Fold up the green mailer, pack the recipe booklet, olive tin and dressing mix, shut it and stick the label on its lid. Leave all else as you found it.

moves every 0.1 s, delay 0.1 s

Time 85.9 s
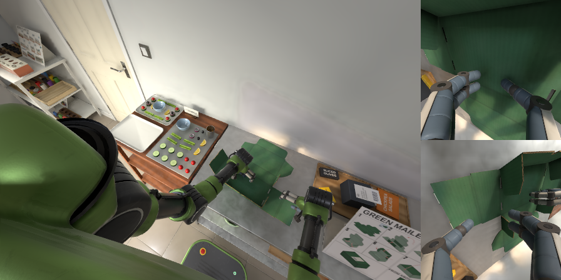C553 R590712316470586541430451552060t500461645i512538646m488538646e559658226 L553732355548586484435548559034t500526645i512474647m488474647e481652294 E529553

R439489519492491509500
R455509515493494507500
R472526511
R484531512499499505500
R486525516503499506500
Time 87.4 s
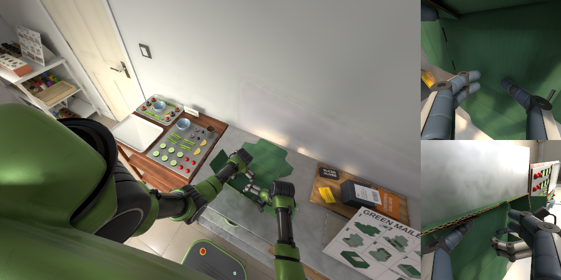C553 R552720326446574540440433544060t500461645i512538646m488538646e556658228 L553732355548586484435548559034t500526645i512474647m488474647e481652294 E529553

hold
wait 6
R501501503
R511499507
R523496511499500500500
R536495509497500497500
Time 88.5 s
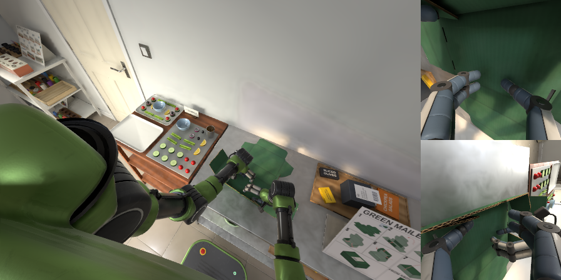C553 R553720327446574540440433544060t500461645i512538646m488538646e557658230 L553732355548586484435548559034t500526645i512474647m488474647e481652294 E529553

R543495503495500494500
R543495493492500490500
R537491485491500488500
R525473485493500490500
R514457490 Lt500532501
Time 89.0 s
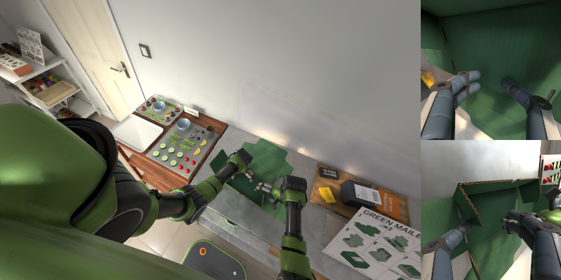C553 R569717325454582534433443549060t500461645i512538646m488538646e559657233 L553732355548586484435548559034t500526645i512474647m488474647e481652294 E529553

R506461496
R502477499
R500493501499500500500
Lt500532502
hold
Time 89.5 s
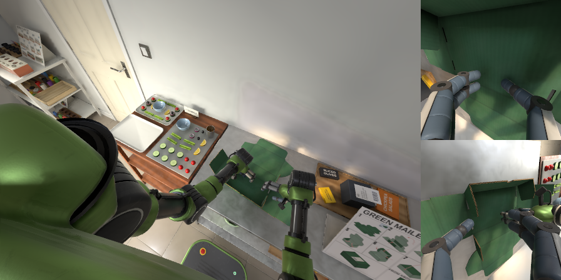C553 R572706323457585532432447550060t500461645i512538646m488538646e559657233 L553732355548586484435548559035t500526644i512474647m488474647e481652294 E529553

hold
R519509500503503498500 Lt500531502
R538517498506506495500
R554525496508508493500
R558527495509508491500
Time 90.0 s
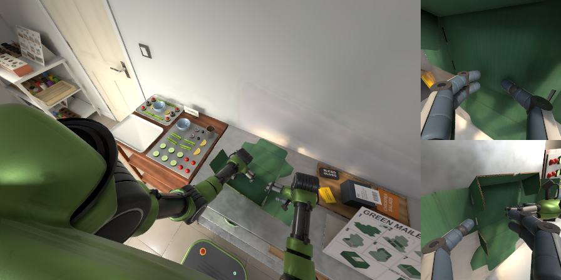C553 R581710322462584538432447551060t500461645i512538646m488538646e560658230 L553732355548586484435548559035t500526644i512474647m488474647e481652294 E529553

R557528493508508491500
R555530488506508490500
R548532479502507490500 Lt500530502
R540534471497505490500
R528533472495503492500
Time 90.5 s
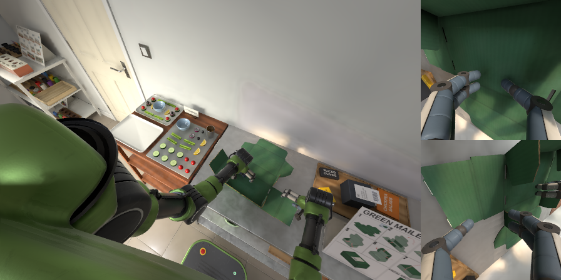C553 R603722316477585547431452554060t500461645i512538646m488538646e560658226 L553732355548586484435548559035t500526644i512474647m488474647e481652294 E529553

R517531479495502494500
R507524490498501497500
R500517498500500499500
R495509503502500501500 Lt500529503
R492503507503499502500
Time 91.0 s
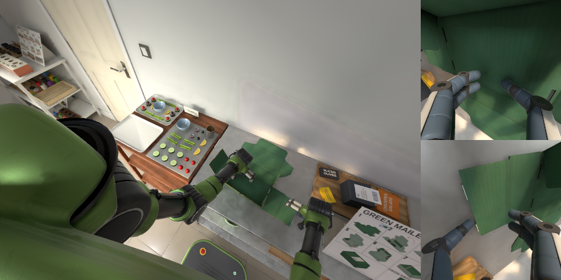C553 R607731311482588545429457556059t500462645i512538646m488538646e560658225 L553732355548586484435548559035t500526644i512474647m488474647e481652294 E529553

R489502508502499503500t500498500
R489502509
R491502508t500498501
R494503506t500499501
hold
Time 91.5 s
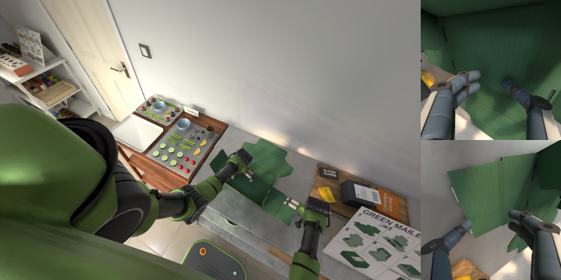C553 R605731313480587546430455555063t500458645i512538646m488538646e560658225 L553732356548586484435547560035t500526645i512474647m488474647e481652295 E529553

Rt500502501
Rt500503501
hold
R496505504501500502500t500504501 Lt500528502
R494505506
R493505507t500505500
Rt500506500
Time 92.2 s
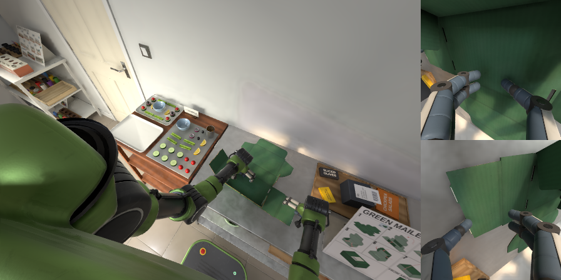C553 R604730313481587545429456555063t500457646i512538646m488538646e559658226 L553732356548586484435547560035t500526645i512474647m488474647e481652295 E529553

Rt500508500
Rt500509500
Rt500510500
Rt500511500
R495505505t500512500
R497503504t500513500 Lt500527503
R499500502
R498495503t500514500
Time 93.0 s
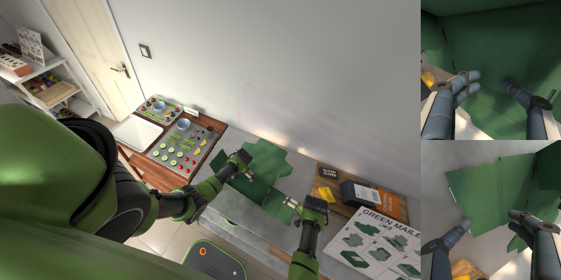C553 R604730313481587545429456555064t500457646i512538646m488538646e559658226 L553732356548586484435547560035t500526645i512474647m488474647e481653295 E529553

R497490504t500514499
R494482506t500514499
R491478508
R486474512t500515498
R481472516t500516498
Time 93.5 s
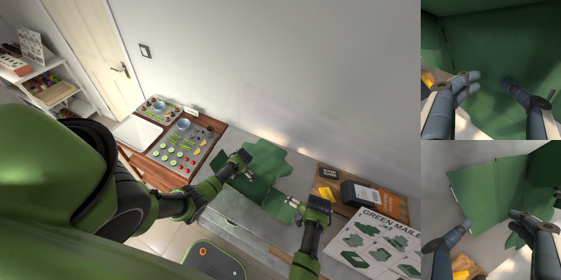C553 R603724313481587546430455555063t500458646i512538646m488538646e558658225 L553732356548586484435547560035t500526645i512474647m488474647e481652295 E529553

R475474520 Lt500528502
R472478522t500516498
R479489517t500515498
R492501507
R511513494t500503500
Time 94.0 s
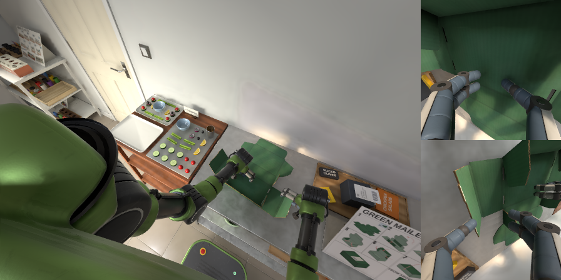C553 R596714319481587545429456555048t500472644i512538646m488538646e559658226 L553732356548586484435547560035t500526645i512474647m488474647e481653295 E529553

R525521483t500497501
R529528480t500493502
R526533482t500490503
R518535488t500491502
R510533494t500492501
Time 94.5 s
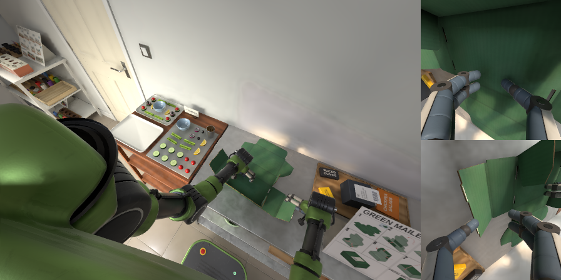C553 R605723312479586546430454555053t500468645i512538646m488538646e559658224 L553732356548586484435547560035t500526645i512474647m488474647e481653294 E529553

R499523502
R490512509
R485499513
R484491513
R486482512
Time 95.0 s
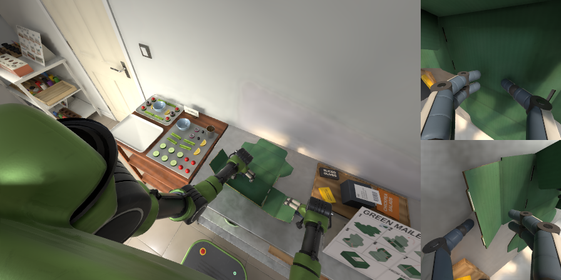C553 R603729314479586546430454555059t500461646i512538646m488538646e559658225 L553732355548586484435547559035t500526645i512474647m488474647e481652294 E529553

R488475510
R486467512
R482463515
R476462520
R470463524
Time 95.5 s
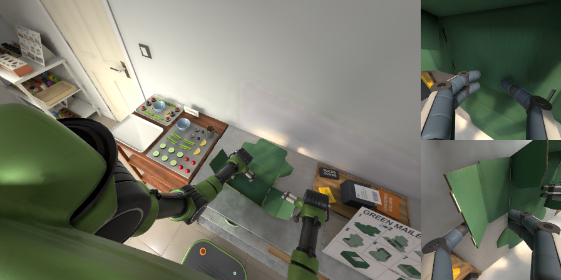C553 R598718318479586546430454555060t500461646i512538646m488538646e558658225 L553732355548586484435547560035t500526645i512474647m488474647e481652294 E529553

R465467527
R461472530
R459481532
R460488531
R468495525
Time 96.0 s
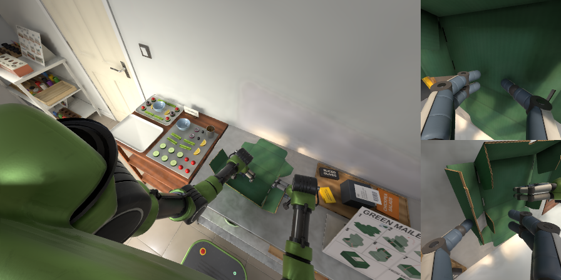C553 R583705329480586546430454555061t500460646i512538646m488538646e558657231 L553732355548586484435547560035t500526645i512474647m488474647e481652294 E529553

R480498516t500502499
R501501501
R520504487
R536509475
R542515470
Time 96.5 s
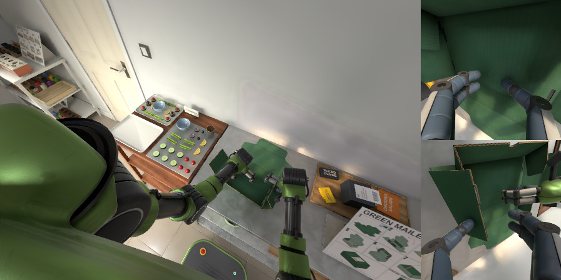C553 R580705330479586546430454555059t500462645i512538646m488538646e558657231 L553732355548586484435548559035t500526645i512474647m488474647e481652294 E529553

R540522472
R535527475t500500501
R534528476
R534525476t500499501
R526518482 Lt500529502
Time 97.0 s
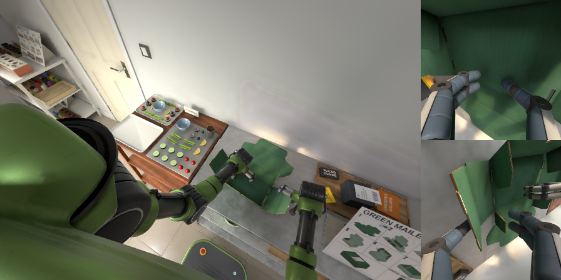C553 R596714319478586546430453554059t500462646i512538646m488538646e559658225 L553732355548586484435547559035t500526645i512474647m488474647e481652294 E529553

R515509490
hold
hold
R500501502
hold
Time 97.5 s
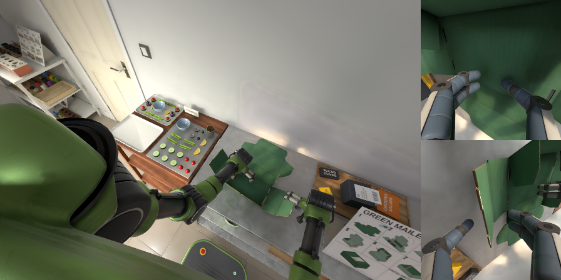C553 R601717315479586546430454555060t500461646i512538646m488538646e559658224 L553732355548586484435547559035t500526645i512474647m488474647e481652294 E529553

R492501493500499500500t500508500i500492500m500492500
R478501477499498499500t500512500i500488500m500488500
R464502461499496499500t500512500i500488500m500488500
R457502453499496499500t500511500i500489500m500489500
R452504455499495499500t500509498i500494499m500494499
R447507465499495500500t500504500i500497500m500498500
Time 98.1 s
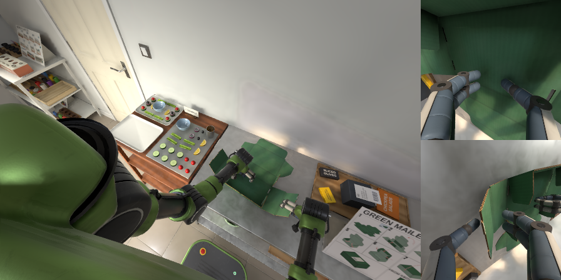C553 R590717303478587545428455552033t500475646i512524647m488524647e550659208 L553732356548586484435547559035t500526645i512474647m488474647e481652294 E529553

R443513483499495500500t500507498i500495499m500495499
R442519504499495500500t500515495i500488497m500488497
R447521522499496499500t500502500i500498500m500498500
R454520533499496499500t500495502i500502501m500502501
R469514537
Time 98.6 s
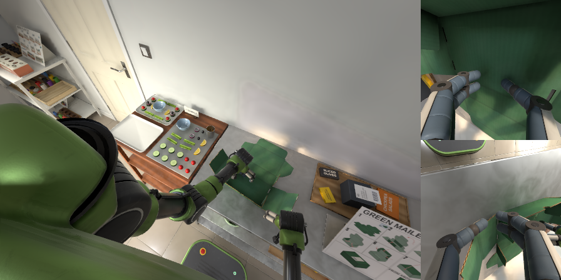C553 R567723299477588542424457548014t500485643i512517645m488517645e552658202 L553732356548586484435547560035t500526645i512474647m488474647e481652295 E529553

R486506536
R499500530500499501500 L498513499
R504498521
R502493509
R497487497
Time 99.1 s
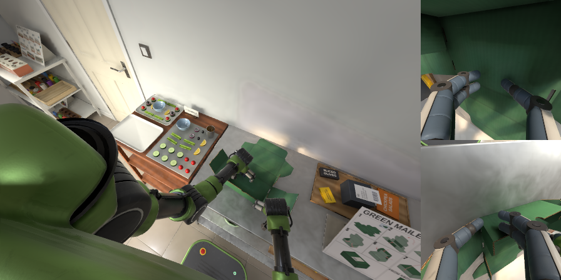C553 R562725311476588542423457547025t500478646i512521646m488520646e554659211 L553732355548586484435548560035t500526645i512474647m488474647e481652294 E529553

R497473494499500500500
R502459498498500499500
R514458513496501497500
R526471533492501495500
R535487548489502493500 Lt500528502
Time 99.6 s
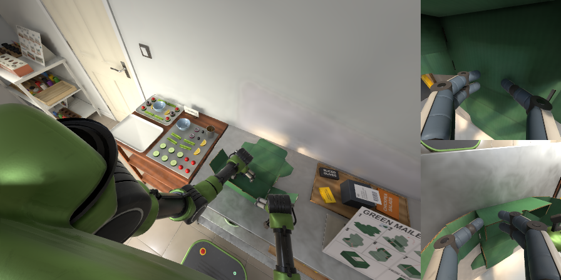C553 R564712311478589540422459548026t500478646i512521646m488521646e554659215 L553732356548586484435547560035t500526645i512474647m488474647e481652295 E529553

R539496557487502492500
R541499559487502492500
R541499559487502491500
R541499558488502491500
R541499557488502491500
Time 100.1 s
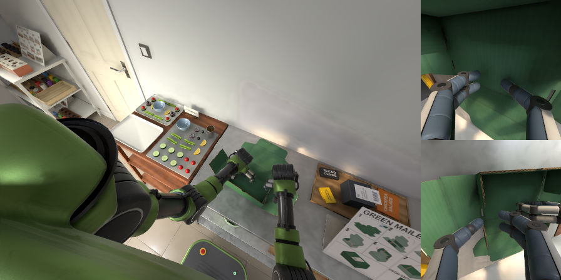C553 R580710333489597524420477555026t500478646i512521646m488521646e559653248 L553732355548586484435548559034t500526645i512474647m488474647e481652294 E529553

R537503552489502492500
R532509545490502493500
R523518533493501495500
R513526519496501497500
R506533508498500498500
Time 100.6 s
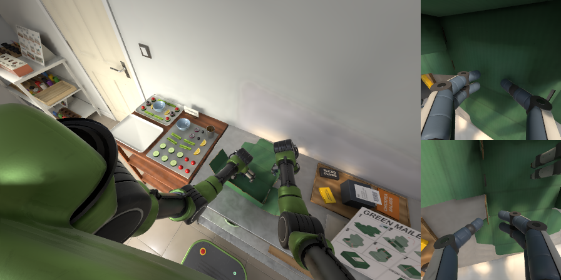C553 R594714351499599510420493559026t500478646i512521646m488521646e565636276 L553732355548586484435548559034t500525645i512474647m488474647e481652294 E529553

R502535502 Lt500529503
R500529501
R500518500
hold
R500503500
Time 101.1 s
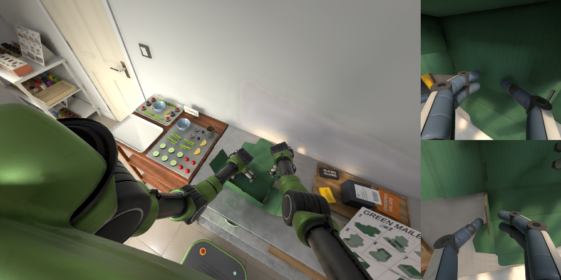C553 R595725352500600509420495559026t500478646i512521646m488521646e567628283 L553732355548586484435548559034t500525645i512474647m488474647e481652294 E529553

hold
hold
Rt500505500i500496500m500496500
Rt500506500i500495500
Rm500495500
Rt500506500i500495500m500495500
